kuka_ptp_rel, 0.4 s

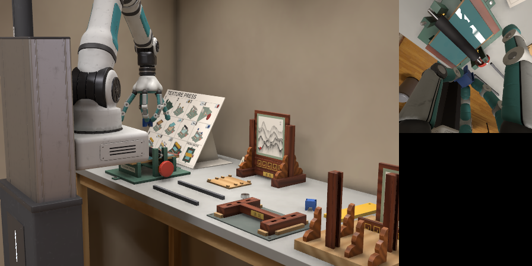R joints -46 25 100 -2 62 142, 417 366 212, -6 -11 -99, -8 -99 11, 21, tips 0 -19 146, 92 -30 144, 10 15 146, -11 15 145, -90 -29 145. Torso joints 693. Base. Camera -514 -1349 494, 55 82 -17, 83 -56 0

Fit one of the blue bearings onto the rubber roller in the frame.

PTP_REL {A1 -5.47, A2 14.38, A3 -18.12, A4 0.27, A5 5.23, A6 -0.11}
GRIP(6.7)
